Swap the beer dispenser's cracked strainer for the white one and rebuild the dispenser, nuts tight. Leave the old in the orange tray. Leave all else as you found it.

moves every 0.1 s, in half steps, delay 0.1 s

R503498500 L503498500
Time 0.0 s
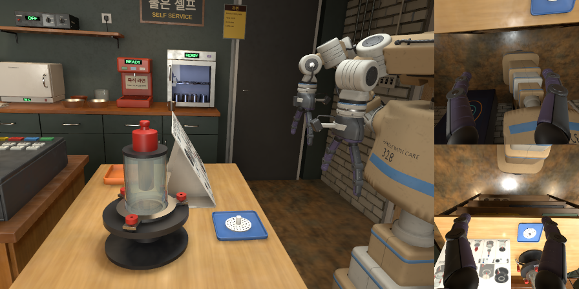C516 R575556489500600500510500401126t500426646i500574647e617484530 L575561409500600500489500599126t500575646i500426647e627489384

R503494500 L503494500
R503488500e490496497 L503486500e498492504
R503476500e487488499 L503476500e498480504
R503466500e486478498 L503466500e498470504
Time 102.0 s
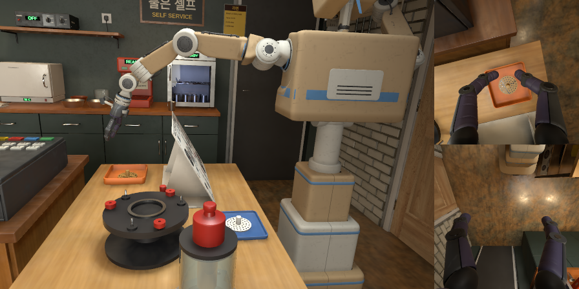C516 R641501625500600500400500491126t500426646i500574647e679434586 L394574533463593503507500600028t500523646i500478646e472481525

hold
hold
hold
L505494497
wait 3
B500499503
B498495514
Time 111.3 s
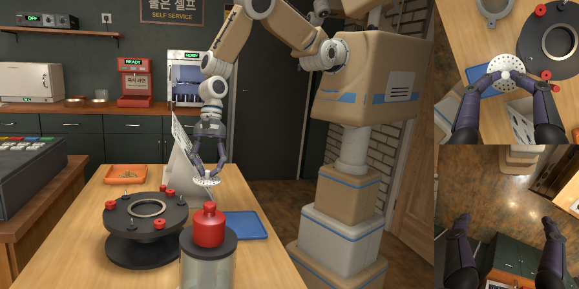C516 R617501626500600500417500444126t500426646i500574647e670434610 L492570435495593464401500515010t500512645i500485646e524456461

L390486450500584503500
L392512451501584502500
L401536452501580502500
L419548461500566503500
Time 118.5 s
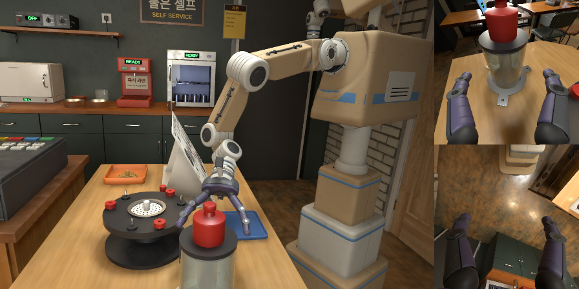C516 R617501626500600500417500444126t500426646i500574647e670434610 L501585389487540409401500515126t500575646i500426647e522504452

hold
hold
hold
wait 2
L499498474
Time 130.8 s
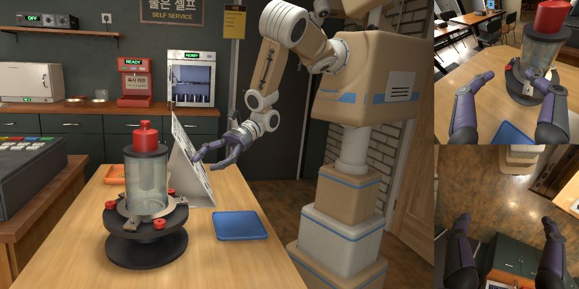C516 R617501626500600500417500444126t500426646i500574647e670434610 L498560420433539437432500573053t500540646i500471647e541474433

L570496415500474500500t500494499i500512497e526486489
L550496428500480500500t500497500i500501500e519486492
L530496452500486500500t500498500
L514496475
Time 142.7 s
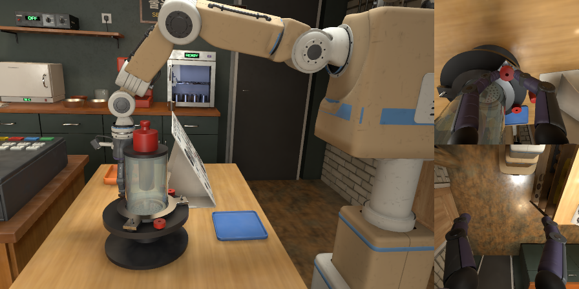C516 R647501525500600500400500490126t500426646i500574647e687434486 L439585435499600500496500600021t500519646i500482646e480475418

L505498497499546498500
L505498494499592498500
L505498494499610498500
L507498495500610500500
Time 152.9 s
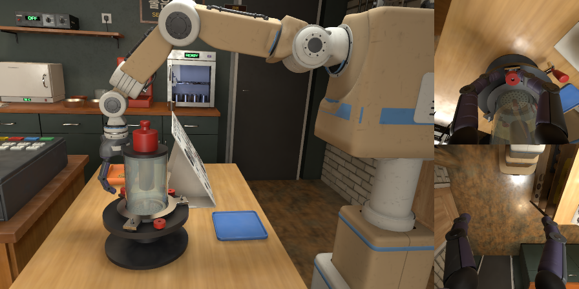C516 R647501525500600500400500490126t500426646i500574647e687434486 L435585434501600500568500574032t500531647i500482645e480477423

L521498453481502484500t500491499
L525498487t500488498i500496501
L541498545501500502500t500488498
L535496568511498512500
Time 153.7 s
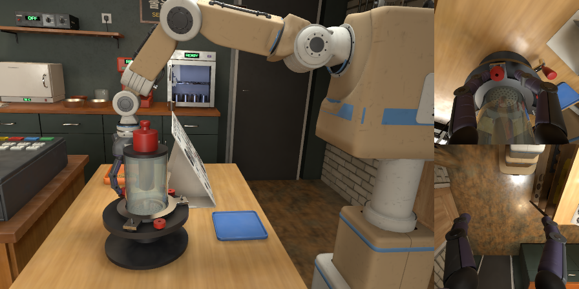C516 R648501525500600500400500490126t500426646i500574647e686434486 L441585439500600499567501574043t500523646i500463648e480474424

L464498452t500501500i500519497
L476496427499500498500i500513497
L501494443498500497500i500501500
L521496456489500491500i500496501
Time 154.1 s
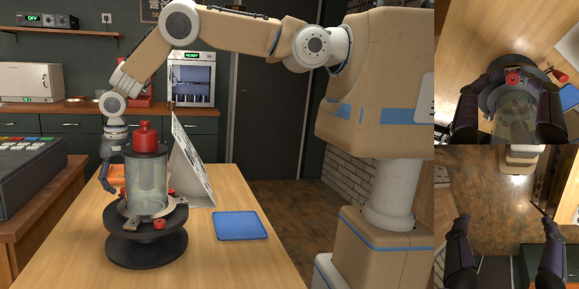C516 R647501525500600500400500490126t500426646i500574647e687434486 L435585434501600500568499574033t500531647i500482645e480477423

L519498455481502484500t500490498
L524498471482500485500t500487498
L534498510t500487497
L531496530498480501500t500496499i500499500
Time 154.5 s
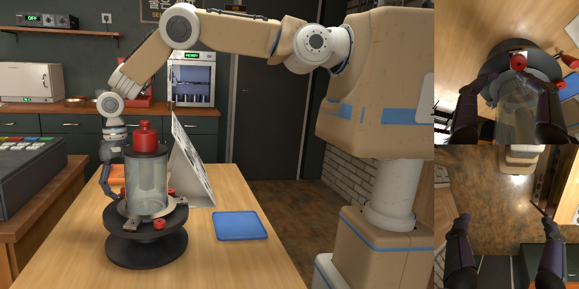C516 R647501525500600500400500490126t500426646i500574647e686434486 L440585428510599490568500574029t500523646i500477646e480479425

L513494522502450506500t500502500
L498494511504430512500
L492498506505424514500t500503501
L492498506505424514500
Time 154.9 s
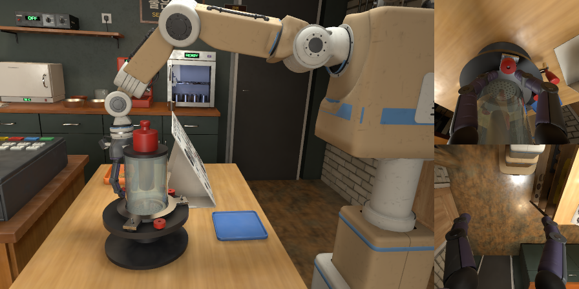C516 R647501525500600500400500490126t500426646i500574647e686434486 L442585433507600495536502593030t500523645i500477646e480477423

L493498507504424512500
L495496506504442509500
L500496503502472506500
hold
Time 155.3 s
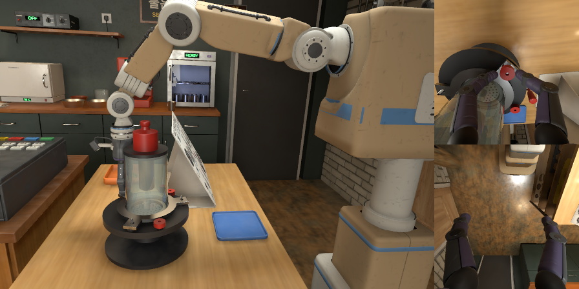C516 R647501525500600500400500490126t500426646i500574647e686434486 L439585435500600500490500599031t500524646i500477646e480476419

L503496498500500500500
hold
Lt500498500i500501500
L500498497t500495500i500505500
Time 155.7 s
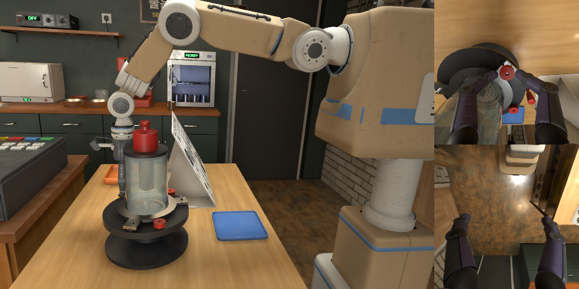C516 R647501525500600500400500490126t500426646i500574647e686434486 L439585435500600500489501599031t500524646i500477646e480476419

Lt500495500
L500498497t500495500i500505500
Lt500500499i500505500
Lt500491497i500513496
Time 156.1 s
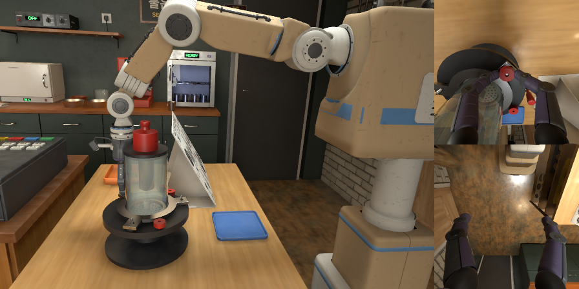C516 R647501525500600500400500490126t500426646i500574647e686434486 L439586435500600500489500599023t500520647i500481647e480477419

Lt500476489i500533483
Lt500463479i500546467
Lt500462476i500548463
Lt500462477i500549463
hold
L502494496500512500500
L502496496501532502500
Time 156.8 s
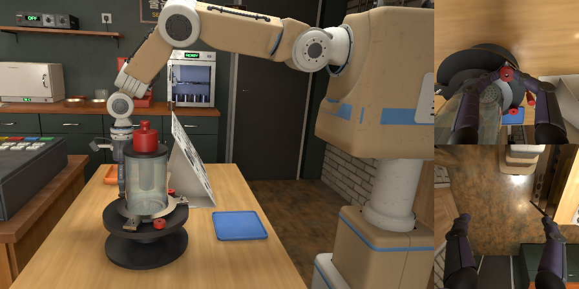C516 R647501525500600500400500490126t500426646i500574647e686434486 L439586435500600500489501599019t500518645i500483646e480477419

L504496495503544500500
L504494495502546499500
L502494496500546500500
L502496496500548500500
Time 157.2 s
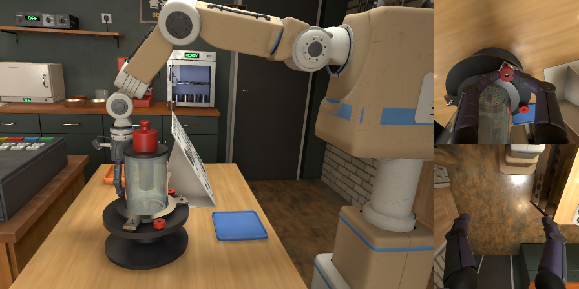C516 R647501525500600500400500490126t500426646i500574647e686434486 L439586435501600500516500599019t500518645i500483646e480476420

L502494496501548502500
L504494495501548502500
L502496496500548500500
L502496496500548500500
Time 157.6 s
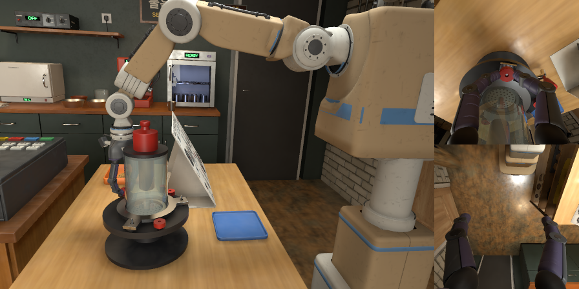C516 R647501525500600500400500490126t500426646i500574647e687434486 L439586435500600500548500588019t500518645i500483646e480475422

L504494495500540500500
L504494495500528500500
L502496496500522500500
L504494495500520500500
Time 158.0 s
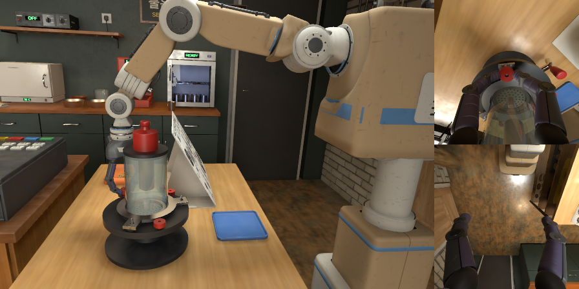C516 R647501525500600500400500490126t500426646i500574647e686434486 L439586435500600500569500572019t500518645i500483646e480474423

L504494495500518500500
L504496495500518500500
L504494495500518500500
L503496498500496500500
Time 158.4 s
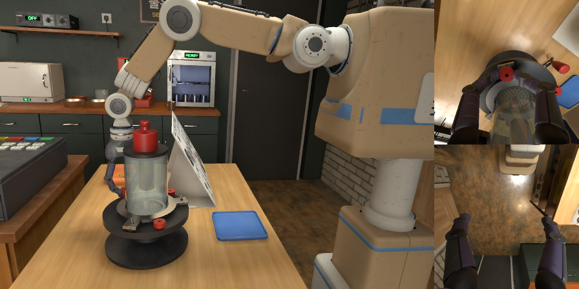C516 R647501525500600500400500490126t500426646i500574647e687434486 L439586435500600500577500563019t500518645i500483646e480474424

hold
hold
hold
hold
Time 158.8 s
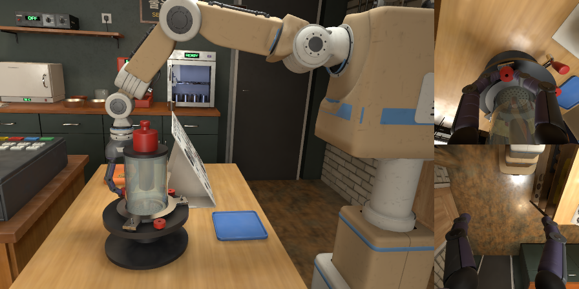C516 R647501525500600500400500490126t500426646i500574647e687434486 L439586435500600500576500565019t500518645i500483646e480474424

Lt500474487i500536479
Lt500494498i500510497
Lt500502500i500499500
Lt500503500i500497500
Lt500506500i500493500
Lt500508500i500491500
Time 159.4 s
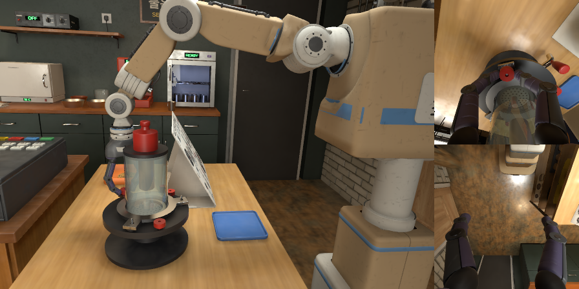C516 R647501525500600500400500490126t500426646i500574647e686434486 L439586435500600500576500565024t500521646i500481646e480474424

Lt500506500i500493500
Lt500502500i500497500
L503490498
L504476495
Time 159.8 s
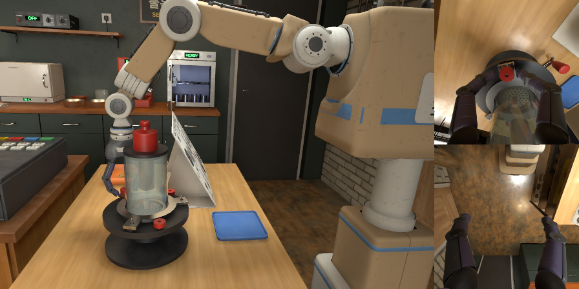C516 R647501525500600500400500490126t500426646i500574647e686434486 L439586435500600500576500565039t500528646i500473646e480474424

L504462495
L501458492500494500500
L496464488501482502500
L488480472501460502500
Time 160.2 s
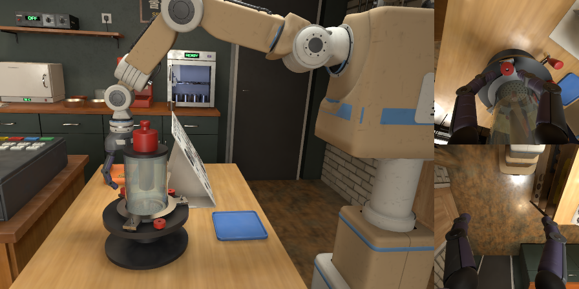C516 R647501525500600500400500490126t500426646i500574647e686434486 L439580434500600500575500566038t500528646i500473646e482469424

L481490455500436500500
L478496440500418500500
L483498431500410500500
L496496427500406500500
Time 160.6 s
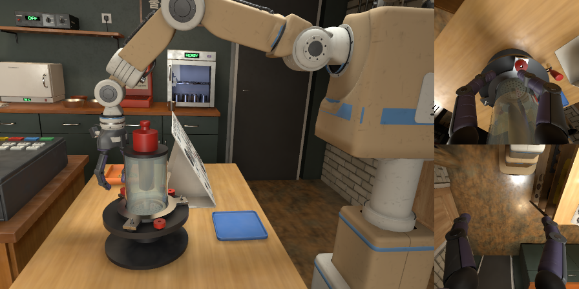C516 R647501525500600500400500490126t500426646i500574647e686434486 L435578426500600500540500592038t500528646i500473646e482470419

L508496424500402500500
L522496423498402501500
L534496430498404501500
L546496436500404500500
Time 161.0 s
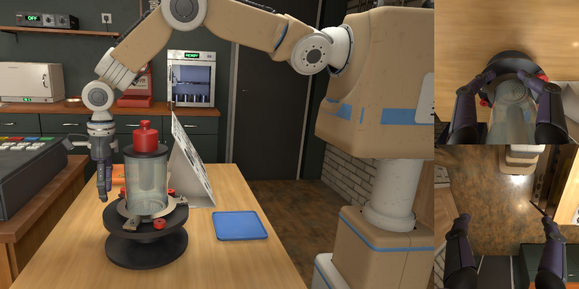C516 R647501525500600500400500490126t500426646i500574647e686434486 L435578410500600500471500596038t500528646i500473646e483470410

L556496444500402500500e525484441
L563496458500404500500e529482441
L569496469500406500500e531482444
L574494480499406498500e532484448
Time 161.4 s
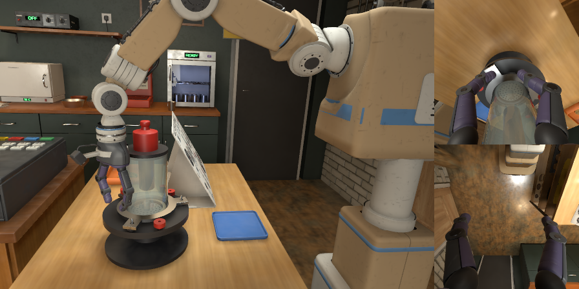C516 R647501525500600500400500490126t500426646i500574647e686434486 L446578399499600500415499552038t500528646i500473646e488466397

L576496493499404498500
L575496506500404500500
L568496513502410499500
L555496515500426497500
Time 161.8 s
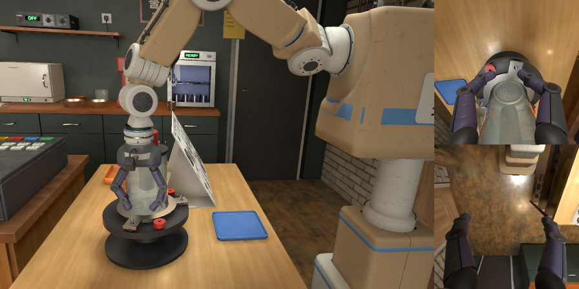C516 R647501525500600500400500490126t500426646i500574647e686434486 L462577397499600499401499485038t500528646i500473646e496462386

L538498515500448497500
L519498509500474500500
hold
hold
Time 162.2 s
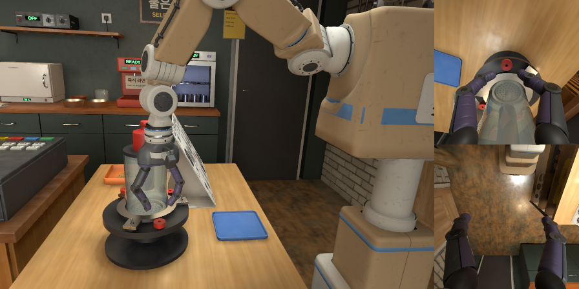C516 R647501525500600500400500490126t500426646i500574647e686434486 L470577400499600500415499448038t500528646i500473646e499462382

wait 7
L502498499
hold
hold
L503520498502500499500
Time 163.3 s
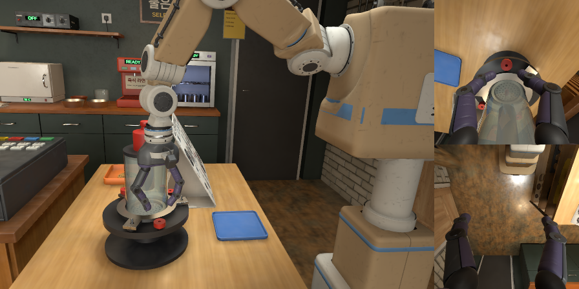C516 R647501525500600500400500490126t500426646i500574647e686434486 L470577400500600499415499448038t500528646i500473646e499462382

L503542498502498499500
L502544499
L502536499
L503526498
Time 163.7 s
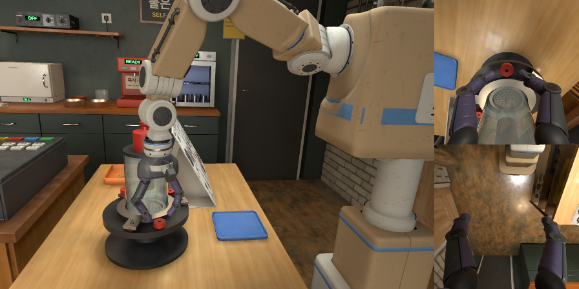C516 R647501525500600500400500490126t500426646i500574647e686434486 L470586400501600500415501447038t500528646i500473646e496467383

L503516498
L503506498
hold
hold
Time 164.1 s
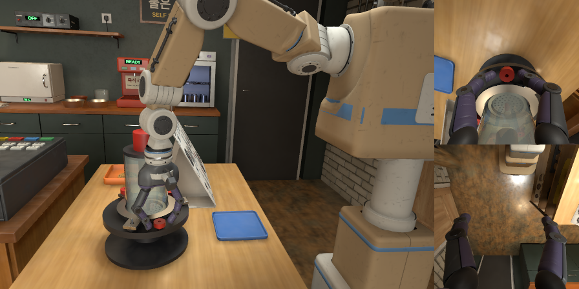C516 R647501525500600500400500490126t500426646i500574647e686434486 L470589400500600500415500447038t500528646i500473646e494471384

Lt500496500i500504500
hold
Lt500496500i500504500
Lt500496500i500504500
Lt500496500i500504500
Lt500496500i500504500
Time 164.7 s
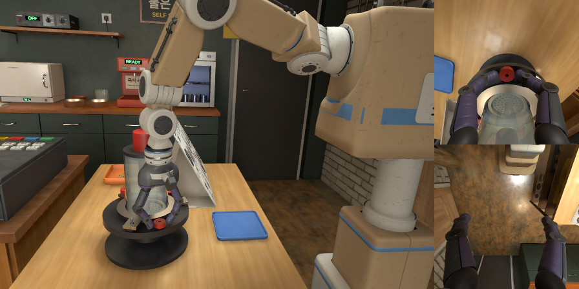C516 R647501525500600500400500490126t500426646i500574647e686434486 L470589400500600500415500447029t500523646i500477646e494471384

Lt500496500i500504500
Lt500501500i500501500
Lt500496499i500508498
Lt500491497i500515495
Lt500487495i500518492
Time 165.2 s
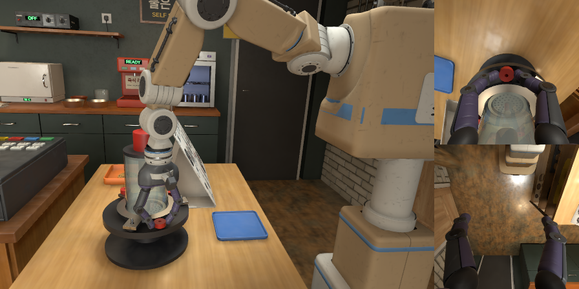C516 R647501525500600500400500490126t500426646i500574647e686434486 L470589400500600500415500447024t500520646i500480647e494470384

Li500517493
L502484499t500486495i500518493
L502460499
L494452495
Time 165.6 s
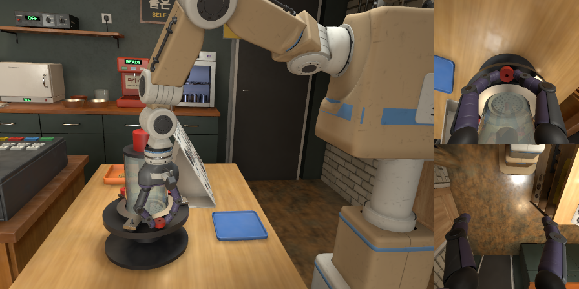C516 R647501525500600500400500490126t500426646i500574647e686434486 L470588400500600500415500447021t500519645i500482646e494470384

L478460489
L462472488e498498504
L450482488
L448492492
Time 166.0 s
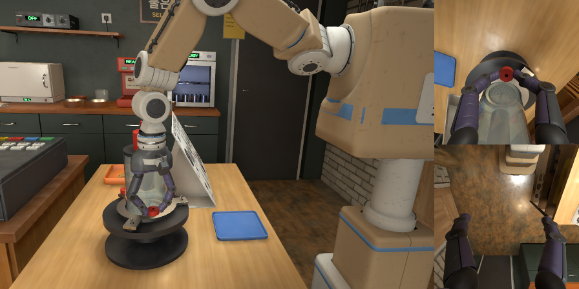C516 R648501525500600500400500490126t500426646i500574647e686434486 L465580398500600500415500447020t500518645i500482646e496465384

L453502496
L464508498
L484510499
L499508498
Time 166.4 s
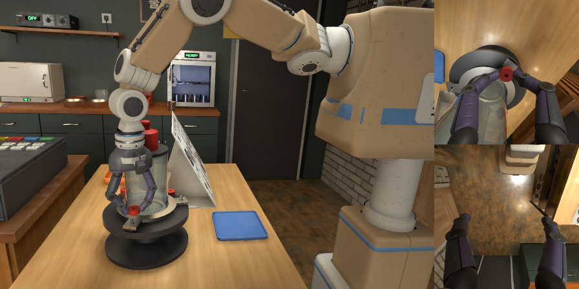C516 R647501525500600500400500490126t500426646i500574647e686434486 L455581398501600500415501447020t500518645i500482646e492469388

hold
hold
hold
hold
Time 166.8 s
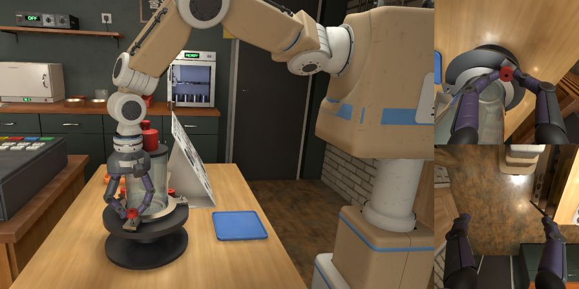C516 R647501525500600500400500490126t500426646i500574647e686434486 L454582398500600500415500447020t500518645i500482646e492470388

L500500497
L500504497
L502506499
L502506499500502503500
L502508499
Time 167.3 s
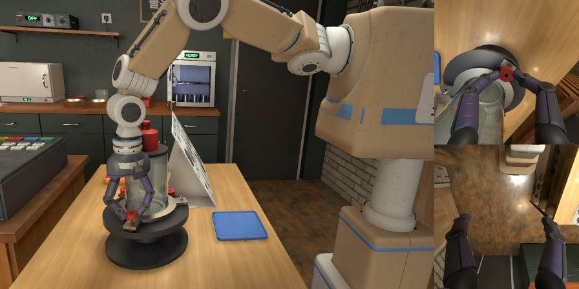C516 R647501525500600500400500490126t500426646i500574647e686434486 L454583398500600500415500447020t500518645i500482646e491471388

L503508498500500500500
hold
hold
hold
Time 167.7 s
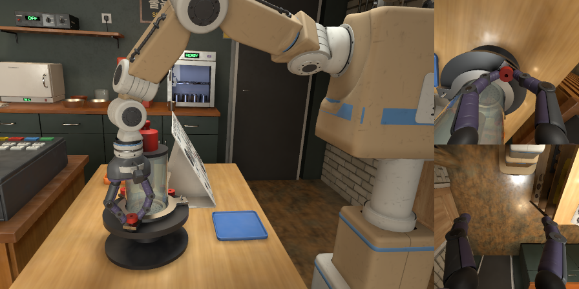C516 R647501525500600500400500490126t500426646i500574647e686434486 L454585397500600500415500447020t500518645i500481646e491472389

L501498502500544500500
L501498502500590500500
L501498502501610502500
L503498500503612500500
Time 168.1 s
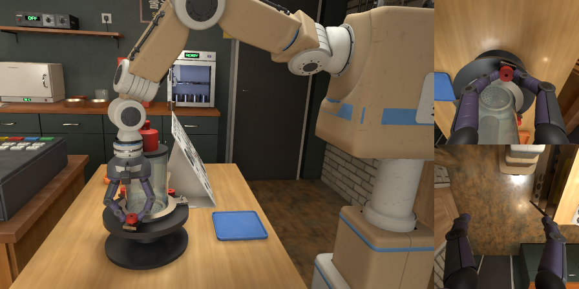C516 R647501525500600500400500490126t500426646i500574647e686434486 L454585398500600500401500486020t500518645i500481646e490470391

L503498500500610500500
L502498499500602500500e491498521
L502498499500566500500
L502498499501524502500
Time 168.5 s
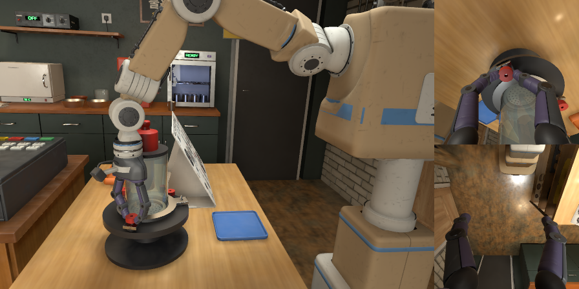C516 R647501525500600500400500490126t500426646i500574647e686434486 L454585398500600500418500558020t500518645i500481646e488468396

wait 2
Lt500491497i500515495
Lt500497499i500505499
Lt500501500i500499500
Lt500503500i500497500
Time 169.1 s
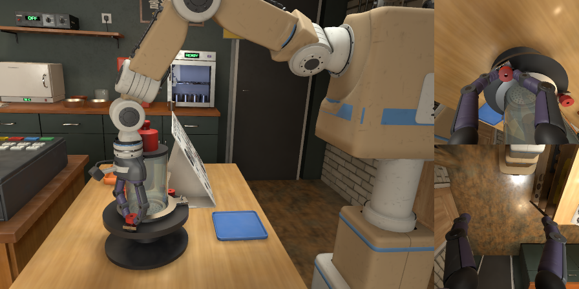C516 R647501525500600500400500490126t500426646i500574647e686434486 L454585398500600500421500561022t500518646i500480646e488468397

Lt500503500
hold
L503498498500496500500
L503498493500476500500
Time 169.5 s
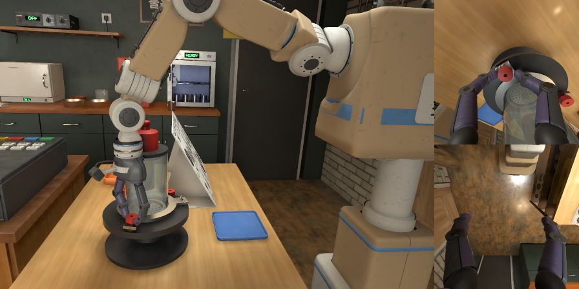C516 R647501525500600500400500490126t500426646i500574647e686434486 L454585398500600500421500561028t500521646i500477646e488468397

L501498487500454500500
L500496486500442500500t500502500
L505496487500444500500i500499500
L521498488500464500500
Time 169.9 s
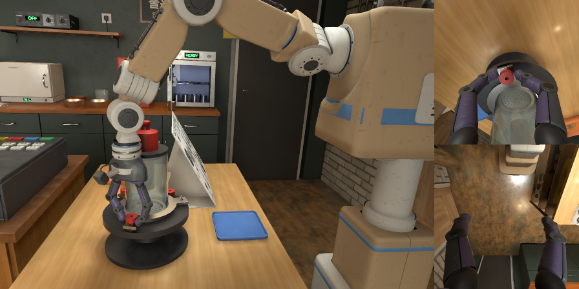C516 R647501525500600500400500490126t500426646i500574647e686434486 L454585396500600500405500532029t500523646i500477646e488469394

L536498492
L532496504503498498500
L527498520509502496500
L527500532518502495500t500490499
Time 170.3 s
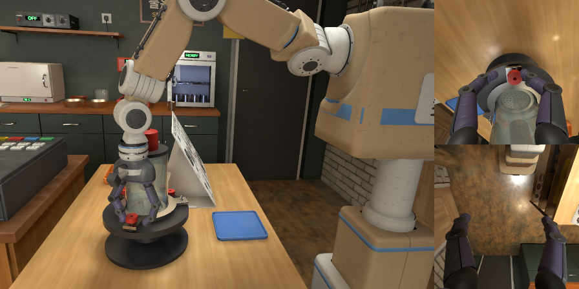C516 R647501525500600500400500490126t500426646i500574647e686434486 L457585395500600502402499521040t500533647i500477646e491467391

L524498534523502494500t500486498
L477498516508502497500t500484497
L430498501491502501500t500488497
L436498486482500503500t500497499
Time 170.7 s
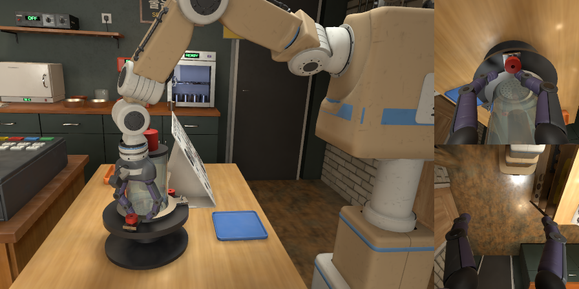C516 R648501525500600500400500490126t500426646i500574647e686434486 L456585401502600510402500522027t500520645i500477646e491469390

L470498475482500503500t500504501
L477496460t500506501i500507499
L483498458i500514498
L528498478t500502501i500517498
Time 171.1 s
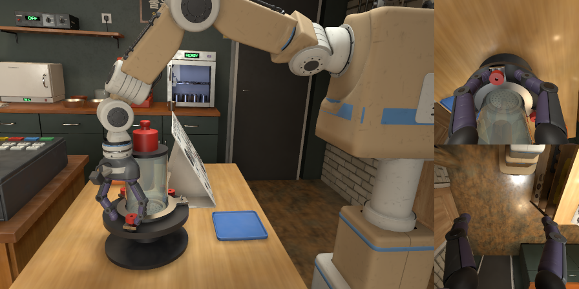C516 R648501525500600500400500490126t500426646i500574647e686434486 L448585396501600500402501521041t500523645i500465648e487472396

L577498498i500516497e526468464
L569494515503502500500i500507498
L536494526509500499500i500499500
L528498537518502495500t500492498i500495501
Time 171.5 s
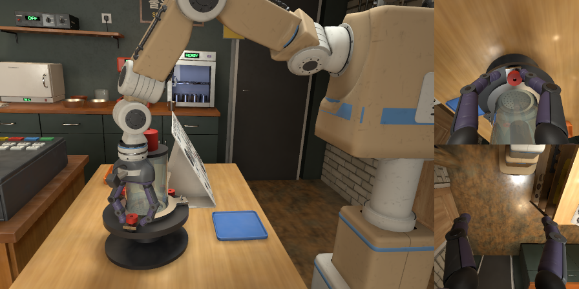C516 R647501525500600500400500490126t500426646i500574647e686434486 L458585395499600502402499522036t500534648i500482645e491467391

L522498531521502492500t500487497
L477498516509500496500t500486497
L428496499491500501500t500489497
L435498484483500504500t500497499
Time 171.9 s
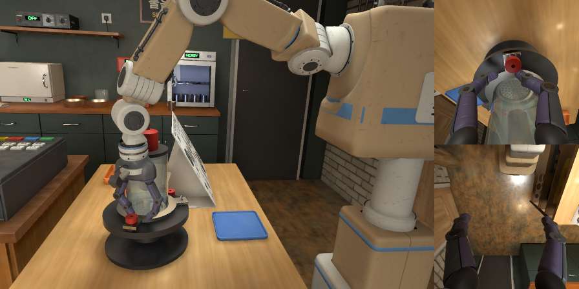C516 R648501525500600500400500490126t500426646i500574647e687434486 L456585401502599510402500522028t500522645i500477646e491469390

L468500476483500504500t500502501
L478498462t500505501i500507499
L484498460t500504501i500514498
L526498474500502503500i500518498
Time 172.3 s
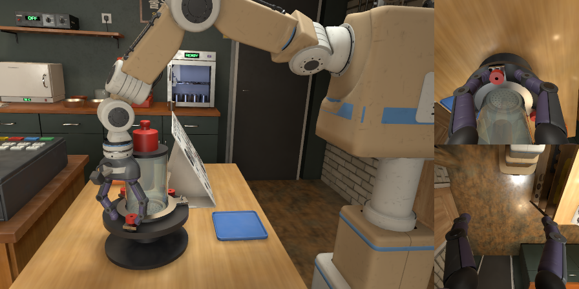C516 R648501525500600500400500490126t500426646i500574647e686434486 L449585396501600501402501521042t500523645i500465648e487472396

L575498496i500517497
L571494514503500500500i500507499
L536494526509500499500i500499500
L528498537520502493500t500492499i500495501
